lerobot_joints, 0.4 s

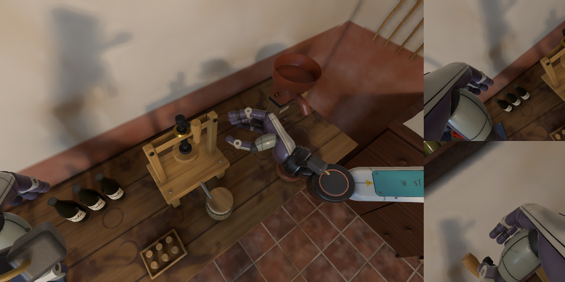R joints 121 57 -125 112 -6 -41 -171, 651 -181 1283, 68 72 -13, 73 -65 19, 42, tips 15 19 122, 21 76 123, 4 76 123, -12 77 120, -28 78 107. L joints 114 30 -69 73 74 -98 39, 609 153 1380, 0 0 -100, -100 0 0, 93, tips 15 10 122, 21 -103 119, 4 -105 123, -13 -106 119, -28 -102 98. Torso joints 463. Camera 454 17 1648, 45 -32 -84, -57 -82 1
{"right_j1.pos": 121.3, "right_j2.pos": 56.7, "right_j3.pos": -124.6, "right_j4.pos": 112.4, "right_j5.pos": -6.4, "right_j6.pos": -41.1, "right_j7.pos": -170.8, "right_grip.pos": 45, "right_thumb_x.pos": 14.9, "right_thumb_y.pos": 19.1, "right_thumb_z.pos": 121.7, "right_index_x.pos": 21.0, "right_index_y.pos": 76.2, "right_index_z.pos": 122.8, "right_middle_x.pos": 4.1, "right_middle_y.pos": 76.3, "right_middle_z.pos": 122.6, "right_ring_x.pos": -12.4, "right_ring_y.pos": 76.6, "right_ring_z.pos": 119.8, "right_little_x.pos": -27.8, "right_little_y.pos": 78.1, "right_little_z.pos": 106.9, "left_j1.pos": 113.6, "left_j2.pos": 30.3, "left_j3.pos": -69.3, "left_j4.pos": 72.9, "left_j5.pos": 73.5, "left_j6.pos": -98.1, "left_j7.pos": 39.2, "left_grip.pos": 100, "left_thumb_x.pos": 15.0, "left_thumb_y.pos": 9.7, "left_thumb_z.pos": 122.0, "left_index_x.pos": 21.2, "left_index_y.pos": -103.4, "left_index_z.pos": 119.1, "left_middle_x.pos": 4.0, "left_middle_y.pos": -104.9, "left_middle_z.pos": 122.9, "left_ring_x.pos": -12.5, "left_ring_y.pos": -105.6, "left_ring_z.pos": 119.4, "left_little_x.pos": -28.3, "left_little_y.pos": -101.5, "left_little_z.pos": 98.4, "t1.pos": 463.2}

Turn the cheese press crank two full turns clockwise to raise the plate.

{"right_j1.pos": 116.9, "right_j2.pos": 47.7, "right_j3.pos": -122.2, "right_j4.pos": 105.8, "right_j5.pos": -5.5, "right_j6.pos": -44.6, "right_j7.pos": -167.7, "right_grip.pos": 41, "right_thumb_x.pos": 14.9, "right_thumb_y.pos": 22.6, "right_thumb_z.pos": 121.7, "right_index_x.pos": 21.0, "right_index_y.pos": 73.7, "right_index_z.pos": 122.7, "right_middle_x.pos": 4.1, "right_middle_y.pos": 73.3, "right_middle_z.pos": 122.6, "right_ring_x.pos": -12.4, "right_ring_y.pos": 72.1, "right_ring_z.pos": 119.8, "right_little_x.pos": -27.8, "right_little_y.pos": 68.1, "right_little_z.pos": 107.9, "left_j1.pos": 113.7, "left_j2.pos": 30.4, "left_j3.pos": -69.2, "left_j4.pos": 73.2, "left_j5.pos": 73.5, "left_j6.pos": -98.2, "left_j7.pos": 39.3, "left_grip.pos": 100, "left_thumb_x.pos": 15.0, "left_thumb_y.pos": 9.7, "left_thumb_z.pos": 122.0, "left_index_x.pos": 21.2, "left_index_y.pos": -103.4, "left_index_z.pos": 119.1, "left_middle_x.pos": 4.0, "left_middle_y.pos": -104.9, "left_middle_z.pos": 122.9, "left_ring_x.pos": -12.5, "left_ring_y.pos": -105.6, "left_ring_z.pos": 119.4, "left_little_x.pos": -28.3, "left_little_y.pos": -101.5, "left_little_z.pos": 98.4, "t1.pos": 463.2}
